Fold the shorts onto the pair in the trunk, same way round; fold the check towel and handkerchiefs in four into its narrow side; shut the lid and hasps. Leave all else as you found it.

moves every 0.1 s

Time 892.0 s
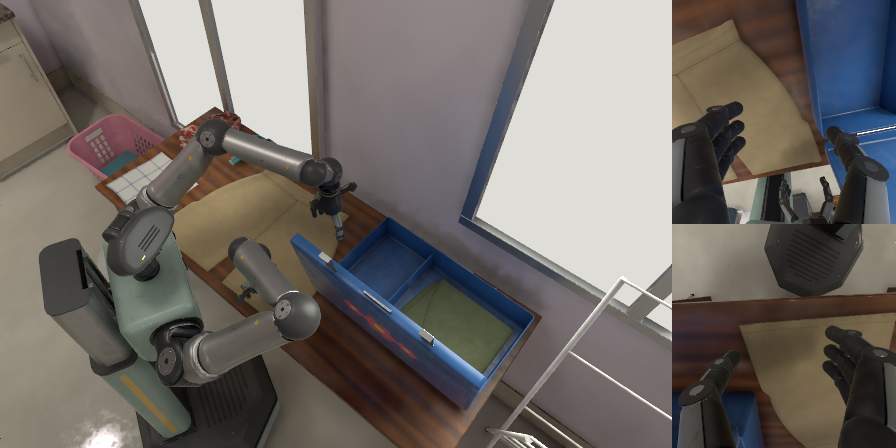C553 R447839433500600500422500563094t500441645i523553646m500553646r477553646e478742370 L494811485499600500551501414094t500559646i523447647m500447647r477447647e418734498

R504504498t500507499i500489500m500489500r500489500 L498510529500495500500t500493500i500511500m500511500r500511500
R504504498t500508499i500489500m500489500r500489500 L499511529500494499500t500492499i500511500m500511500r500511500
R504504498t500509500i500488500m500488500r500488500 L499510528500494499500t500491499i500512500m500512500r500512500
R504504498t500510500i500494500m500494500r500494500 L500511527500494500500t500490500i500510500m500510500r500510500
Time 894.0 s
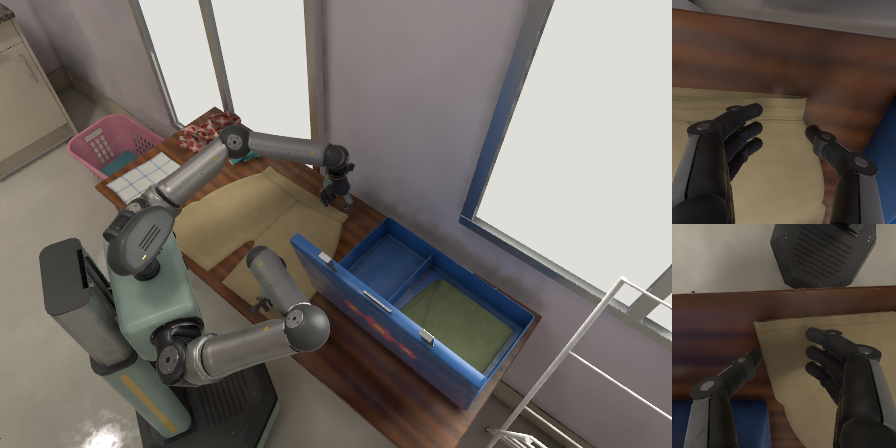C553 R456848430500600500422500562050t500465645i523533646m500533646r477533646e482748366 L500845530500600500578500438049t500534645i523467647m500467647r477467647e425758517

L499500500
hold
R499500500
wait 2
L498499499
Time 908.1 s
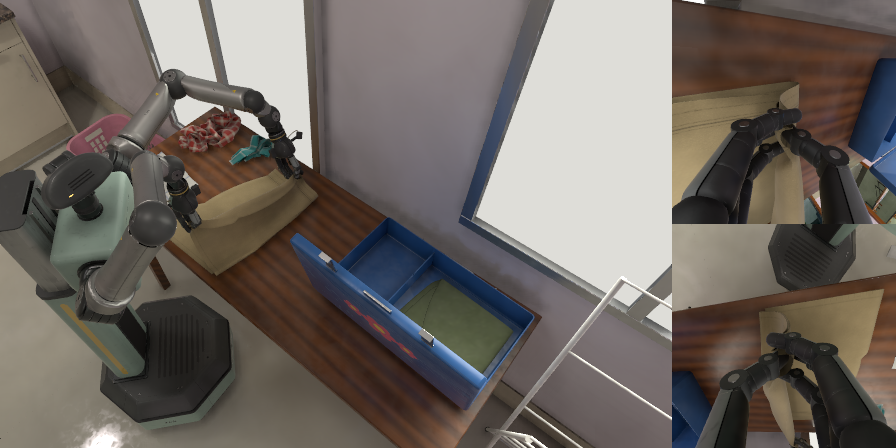C553 R388814485505600493430509571001t500497643i523491640m500515647r477495643e397723417 L462839558533588466562453437002t500506644i523509640m500486647r477498645e364767596

hold
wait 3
R501499497 L501499497 B499501501
R503499496 L504499494 B498502502
R504499495500501500500 L506498492500501500500 B496503504
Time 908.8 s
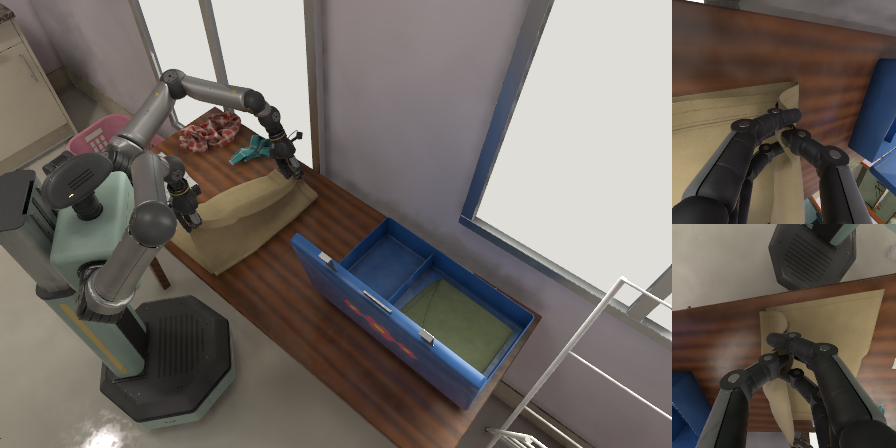C553 R388814485505600493430509571001t500497643i523491640m500515647r477495643e397723417 L462839558533588467562453437002t500506644i523509640m500486647r477498645e364767596

R505499493 L509498491 B495504506
R507500491500502500500 L511499488500502500500 B493505507
R509500490 L514499486 B492506508
R510499489500502499500 L515499484500502499500 B491507509
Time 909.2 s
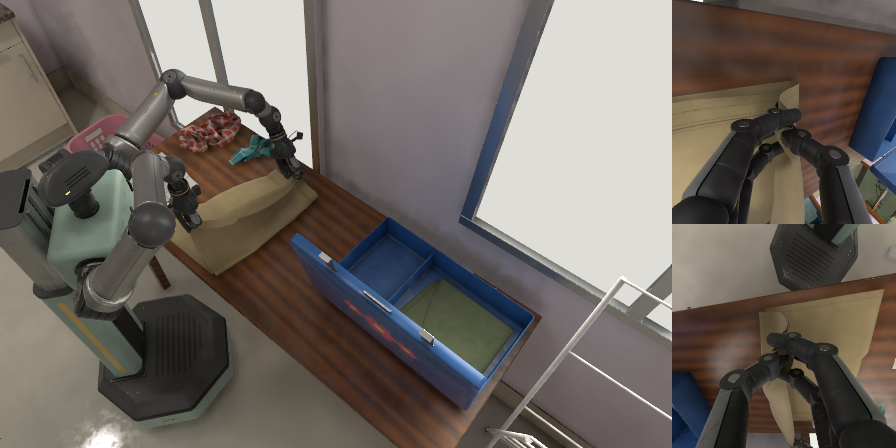C553 R388814485505600493430508571001t500497642i523491640m500515647r477495643e396724417 L462839558532588466562453437002t500506644i523509640m500485647r477499645e364766594

R511499487500502499500 L517498482500502499500 B490508510
R513499486500503500500 L518499482500502500500 B489509511
R513499486500503500500 L519499481500502500500 B489509512
R514499486500502500500 L521499479500502499500 B488509513
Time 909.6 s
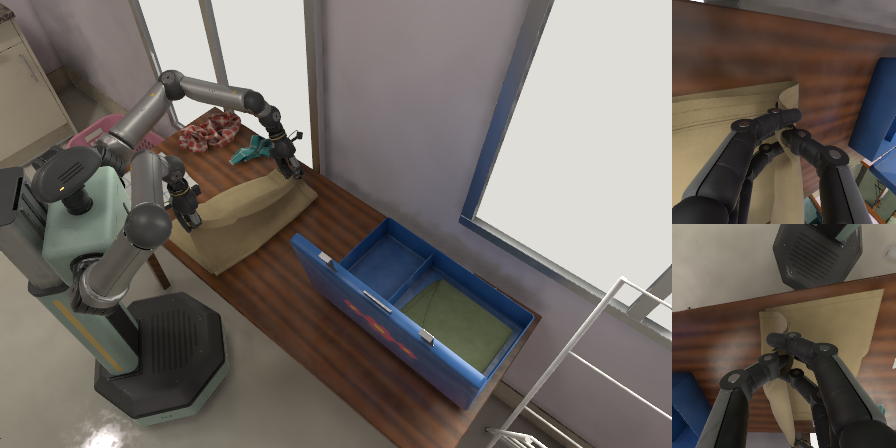C553 R388814485505600493430508571000t500497642i523491640m500515647r477495643e394725416 L462839558532588466562453437002t500506644i523509640m500485647r477499645e363766593

R515499485500502500500 L522499478500502499500 B488509513
R514499485500503499500 L521498479501503500500 B488510512
R514499485500503499500e500500487 L521498479501503500500 B488510512
R514499485500503500500 L521500479500502500500 B487509513
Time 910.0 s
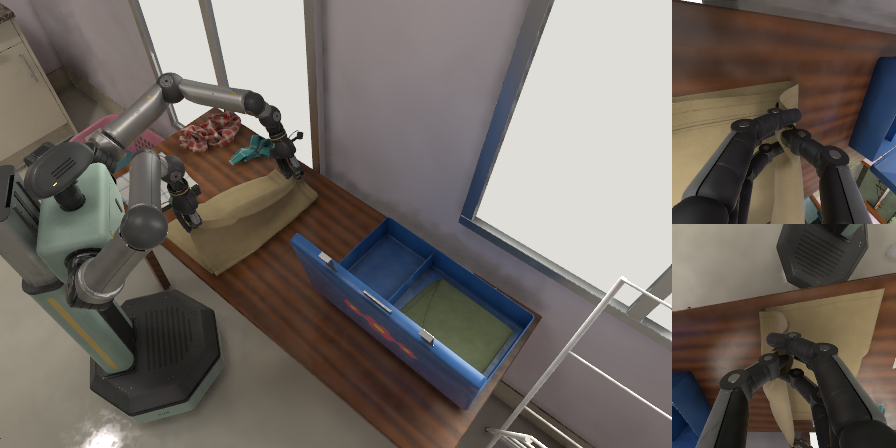C553 R388814485505600493430508571000t500497642i523491640m500515647r477495643e391726416 L462839558532589466561453436002t500506644i523509640m500485647r477499645e362766588

R514499486 L520500480500502499500 B488509513
R513500486500502500500 L519498481500502499500 B489509511
R512499488500503499500 L517499483500502500500 B490508510
R511499489 L516500484500502500500 B490507510
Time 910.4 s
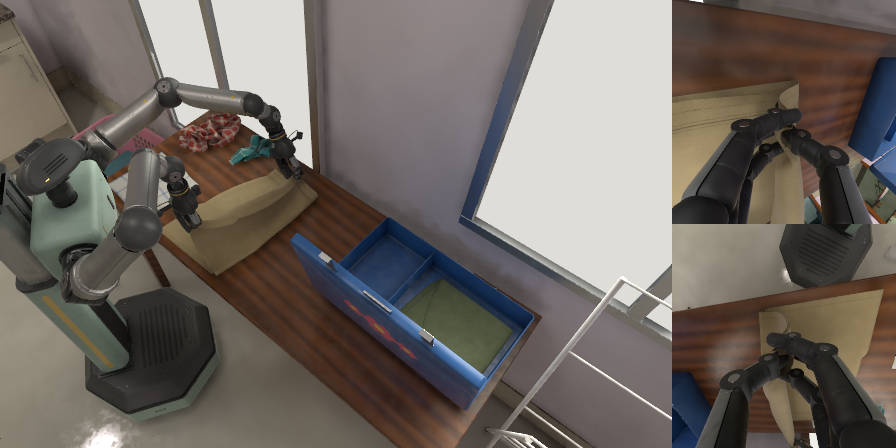C553 R388814486505600494430508571000t500497642i523491640m500515647r477495643e388727416 L462839558532588466562453437002t500506644i523509640m500485647r477499645e361767583

R509499490500502500500 L514499486 B492507509
R508499491 L512498487500501499500 B493506508
R507499493 L510499490 B494505506
R505499494500501499500 L507500492500501500500 B495504505
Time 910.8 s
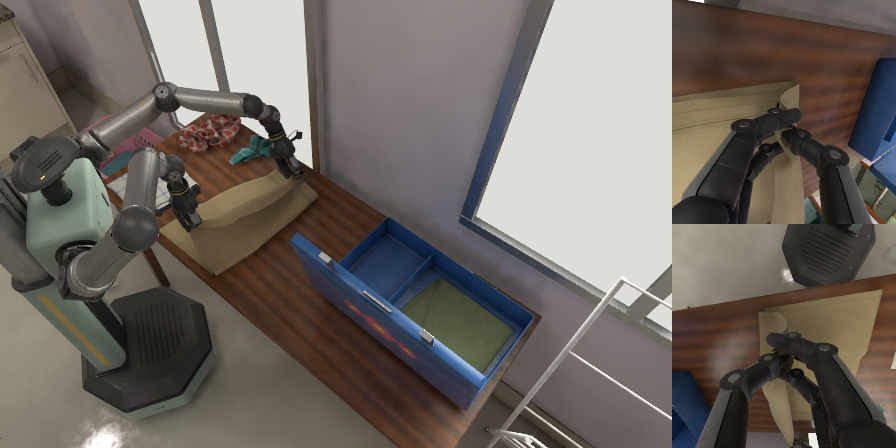C553 R388814486505600494430508571000t500497642i523491640m500515647r477495643e386728416 L462839558533588466562453437002t500506644i523509640m500485647r477499645e360768579

R502499495 L504499494 B497502503
R501500497 L502499497
hold
hold
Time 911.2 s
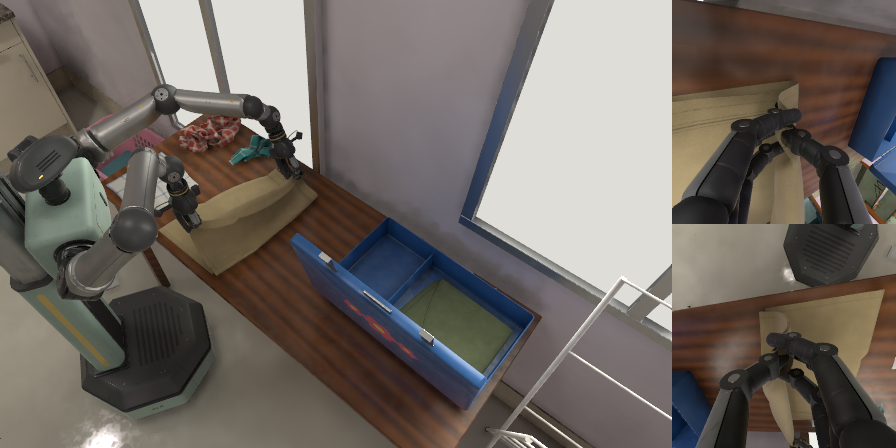C553 R388814485506600494430508571000t500497642i523491640m500515647r477495643e385728416 L462839558533588466562453437002t500506644i523509640m500485647r477499645e360768578

hold
L498498500
hold
hold
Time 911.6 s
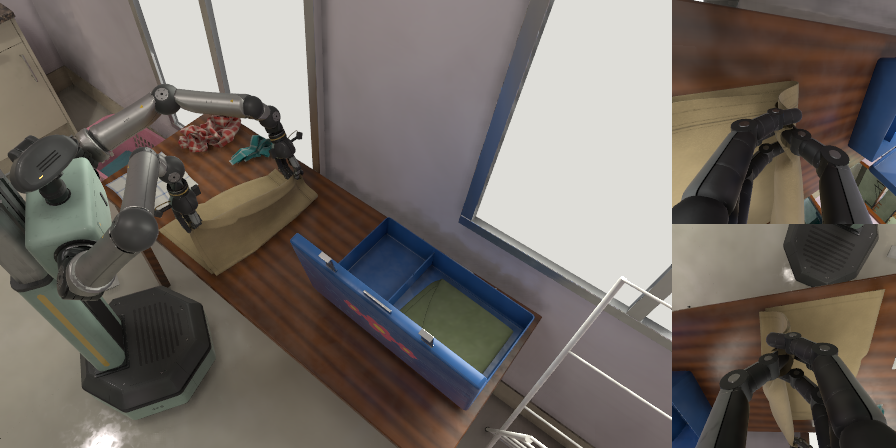C553 R388814485506600494430508571000t500497642i523491640m500515647r477495643e385728416 L462839558533588466562453437002t500506644i523509640m500485647r477499645e360768578

hold
R497501501 L498500500
R495503503e496496505 L497500501
R492504504499499500500e494494508 L496500502499499499500
R490505506e496495511 L494500503
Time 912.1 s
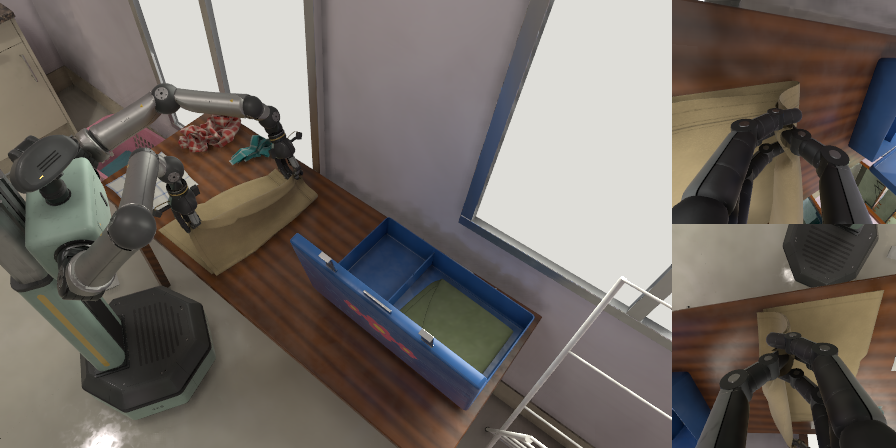C553 R386816487505600493429509570000t500497642i523491640m500515647r477495643e384726418 L461839558533588466562452437002t500506644i523509640m500485647r477499645e359768579

R488508508499499499500e499499513 L493502505499498499500
R487510509499499499500e501501516 L494503505499498499500
R485513510499498500500 L493504506499498498500
R483514511499498500500 L492504505499498498500
